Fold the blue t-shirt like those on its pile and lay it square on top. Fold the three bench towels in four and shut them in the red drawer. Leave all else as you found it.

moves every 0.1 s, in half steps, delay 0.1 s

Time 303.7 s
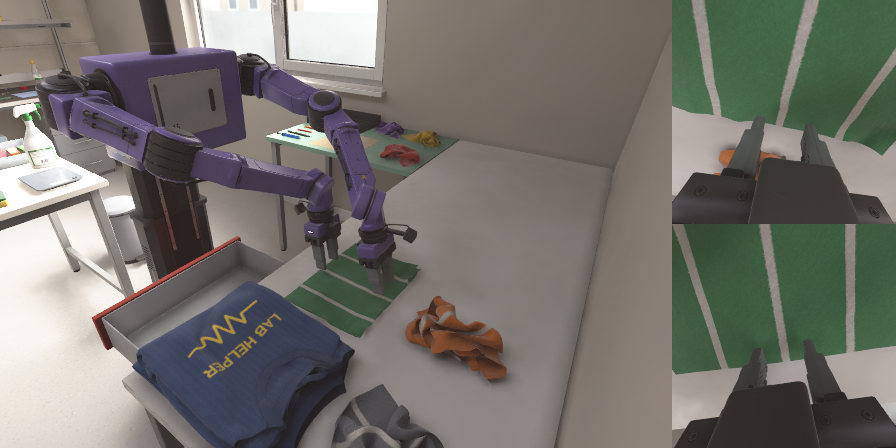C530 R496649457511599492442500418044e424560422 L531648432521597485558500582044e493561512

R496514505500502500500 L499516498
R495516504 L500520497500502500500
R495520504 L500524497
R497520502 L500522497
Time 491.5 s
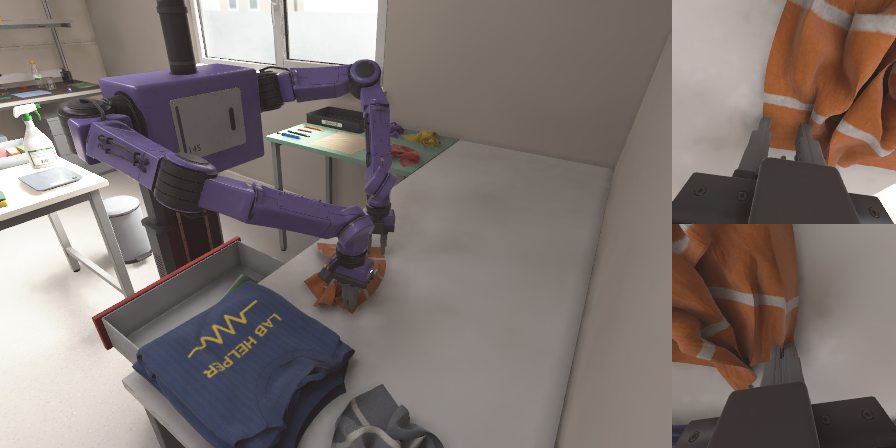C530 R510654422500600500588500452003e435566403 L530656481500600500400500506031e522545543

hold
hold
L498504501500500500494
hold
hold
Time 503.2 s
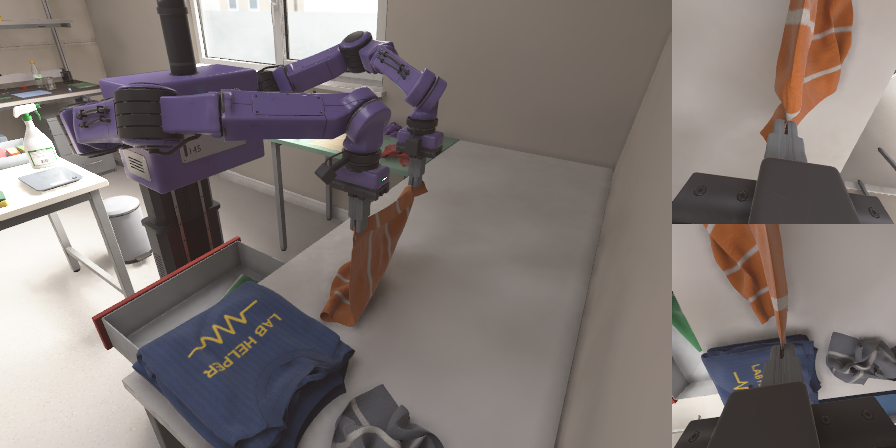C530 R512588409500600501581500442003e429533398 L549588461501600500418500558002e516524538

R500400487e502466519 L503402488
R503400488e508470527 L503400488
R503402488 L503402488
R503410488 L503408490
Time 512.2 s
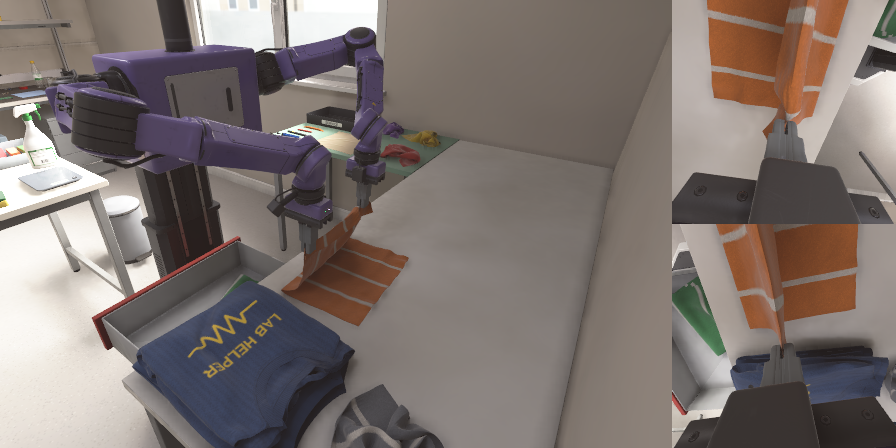C530 R488621427497600501584503446003e421537387 L522621482497600502416496553002e520525554

R546560472497496492500e519548515 L540560477495496494500e509524483
R543558474e519548518 L537560479e510534470
R540558477e522548521 L534558481499496498500
R537558476499498498500 L531558481
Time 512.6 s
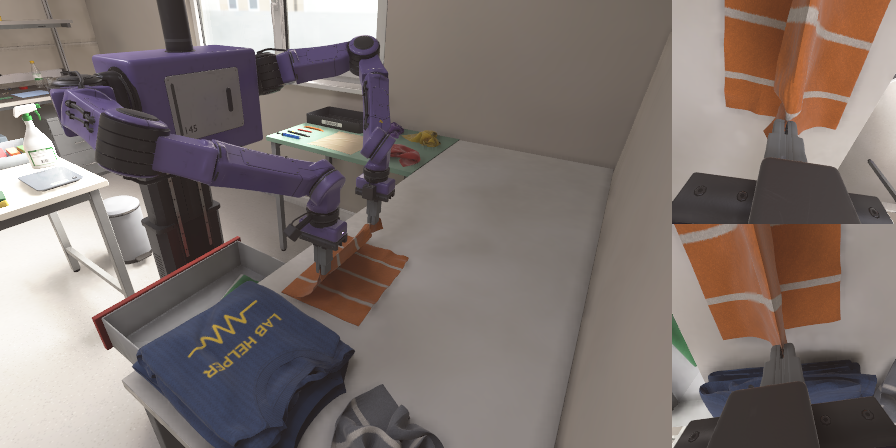C530 R496632422500600500585500448003e425545390 L529632478500600500414499552002e521531548

R536560477 L529560485
R532558480499496498500 L527558486499498498500
R529556482 L525554486499496498500
R526550485 L525550486
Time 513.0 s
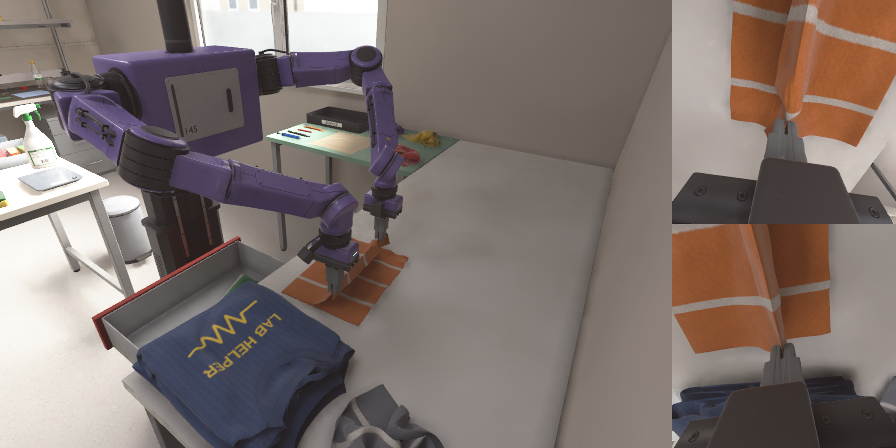C530 R502643418500600500586500450003e429553396 L534642475500600500414499550002e522537541

R523546484 L522546486
R520540487 L519540488
R517534489 L515532491
R512524493 L512524493
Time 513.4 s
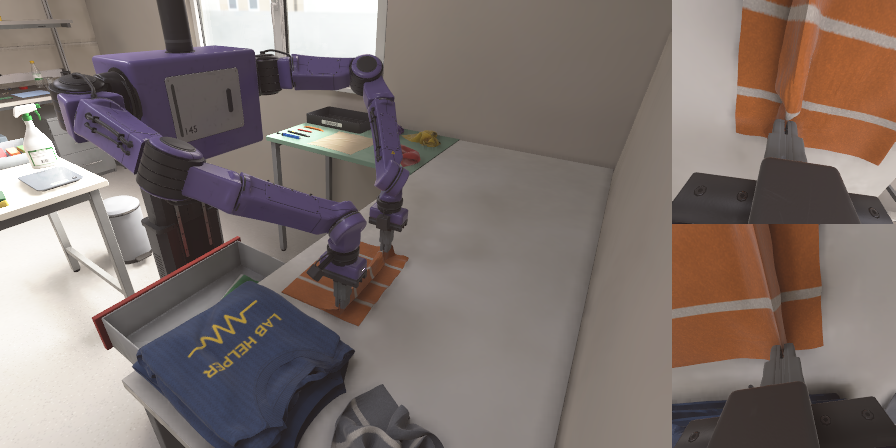C530 R506650416500600500586500450003e432559401 L537650473500600500413500550002e522542536

R506516495 L509516495
R503508498 L505508496
hold
hold
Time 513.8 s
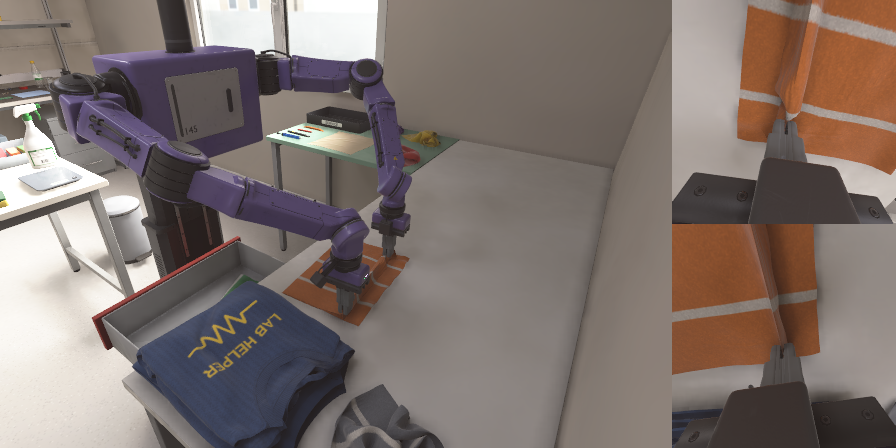C530 R507652415500600499586499450003e432560402 L539652472500600500413500550002e522544535

L498500501
hold
hold
R498502501 L498502501
R497506502 L498506501
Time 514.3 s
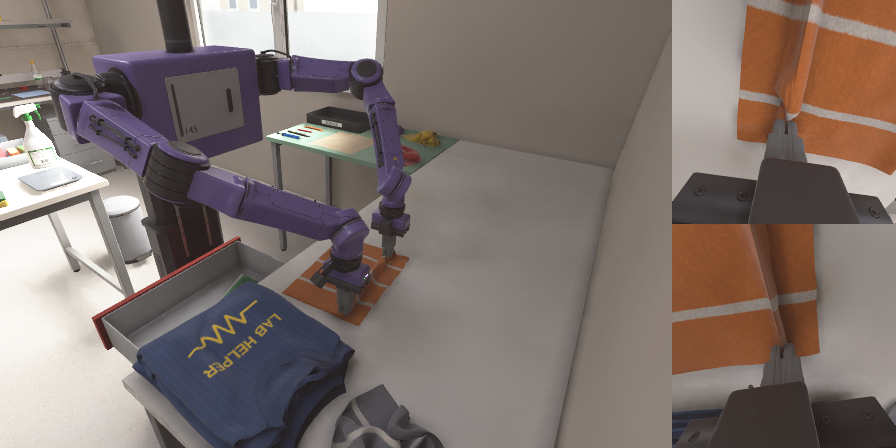C530 R507652415500600499586499450003e432560402 L538652472500600500413500550002e522544535

R495510504 L495510504
R492514503 L494512505
R492514503e496514501 L492514506
R492516503500500500510 L494516505500500500510e500514503
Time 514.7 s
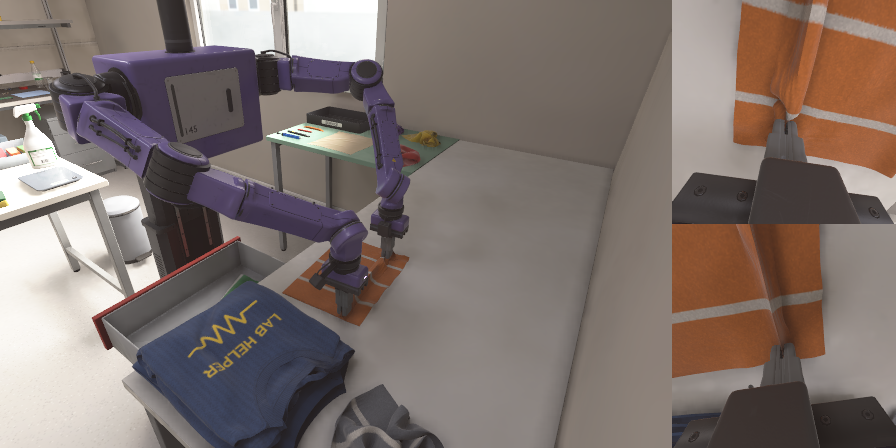C530 R506655416500600499586499450003e432561403 L537654473500600500413500550002e522544535

R500510500500500500507 L498512501500500500508
R506506498500500500507 L508506497500500500507
R512500493 L511502494
R512502493500500500509 L512502493500500500517
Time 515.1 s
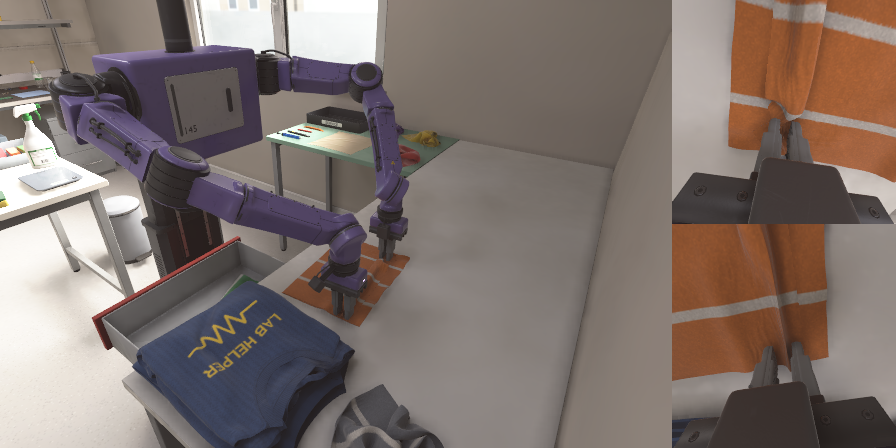C530 R507656416500600499586500450028e432563404 L538656473500600500413500550028e522546535

R514502492 L514500492
R512500493500500500510 L514500492500500500510
R512500493 L514500492
R512500493500500500506 L511500491500500500506
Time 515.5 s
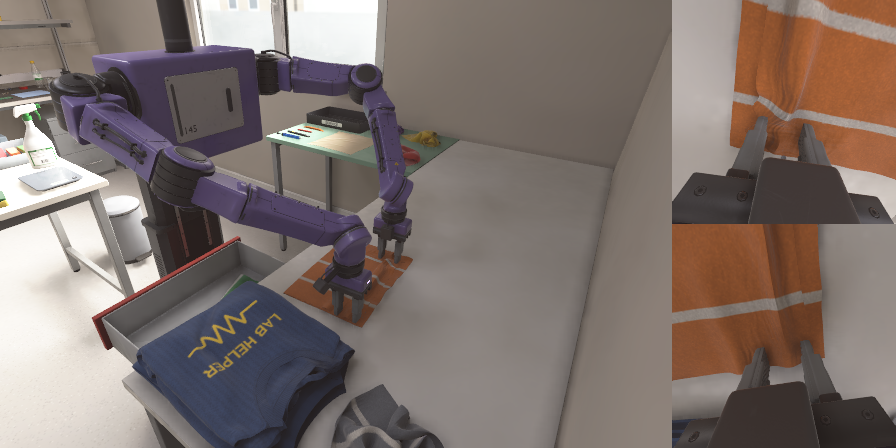C530 R508656415500600500586500450038e433564406 L540656472500600500413500550038e522547533

R512496493 L511496491
R511492494 L508490494
R505484496 L505484496
R502478499 L502478499
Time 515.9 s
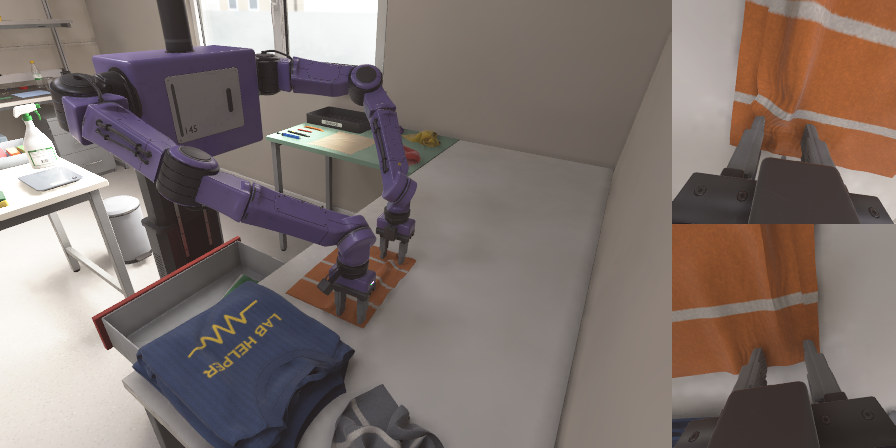C530 R510655414500600500586500450044e434564408 L542654470500600500413500550044e522546532

R499478498 L500480500
R499484498 L500484500
L500492500
hold
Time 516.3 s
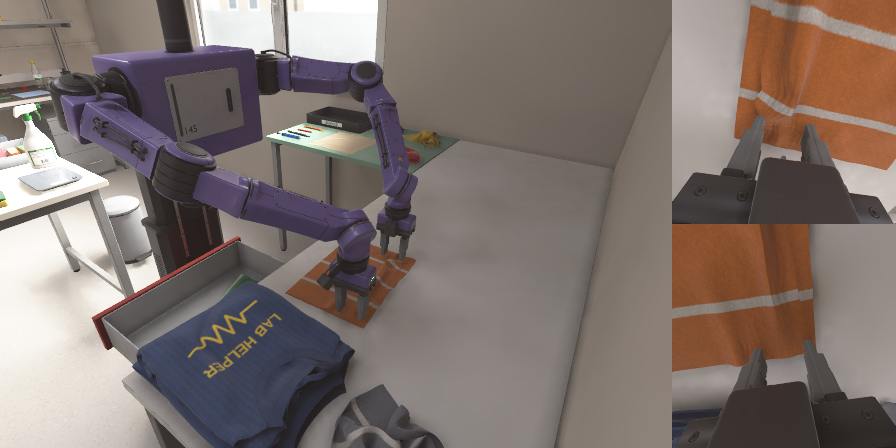C530 R510652413500600500586500450044e434562406 L542651470500600500413500550044e522545533

L500498500
hold
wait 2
R495486504 L498488507
R492474506 L497476515
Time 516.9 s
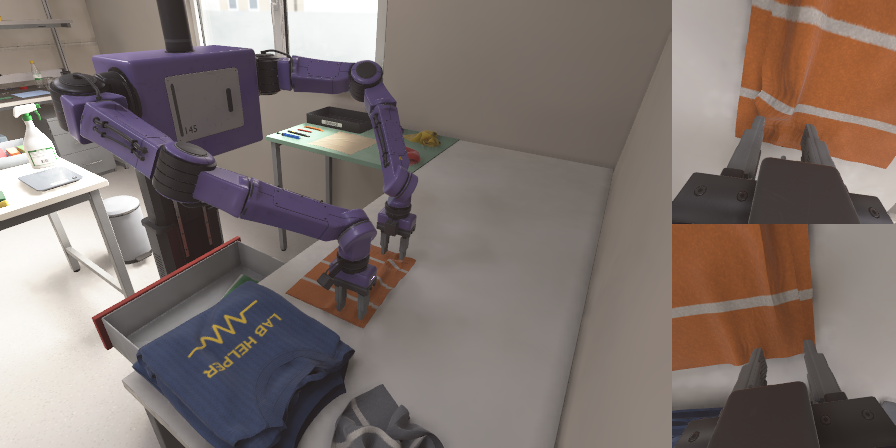C530 R510651414500600500586500450044e434561405 L542651471500600500413500550044e522544534

R489466509 L496466521
R487464510 L496464524
R487464510 L496464521e501484534
R489464509 L497466522e500482533
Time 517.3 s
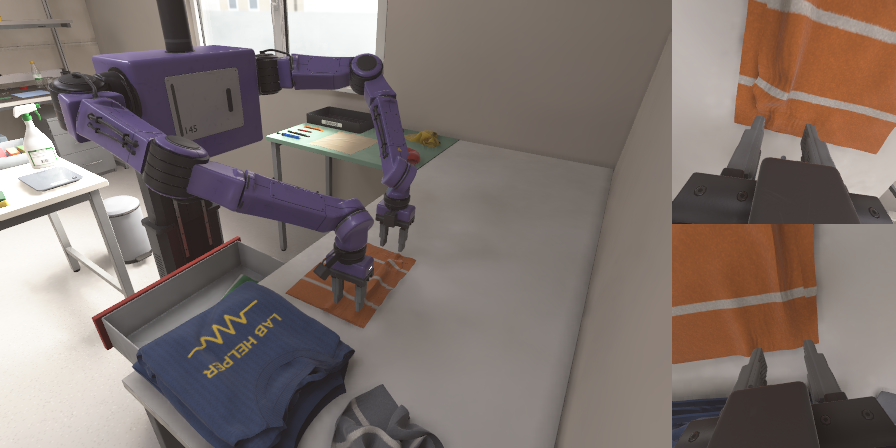C530 R508644415500600499586499450044e432556401 L541644475500600500413500550044e522540539

R489466509e490482480 L496466521e500482533
R489468509 L498468520
R492478506 L497478512
R497488502 L498488507
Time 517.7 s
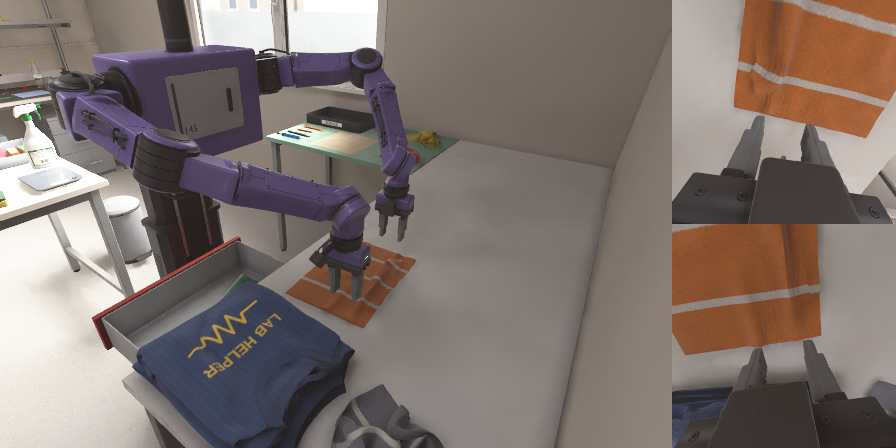C530 R506639416500600499586499450044e431553398 L541639478500600500413500550044e522537544

hold
hold
hold
R502500499500494500500 L493500501500496500500
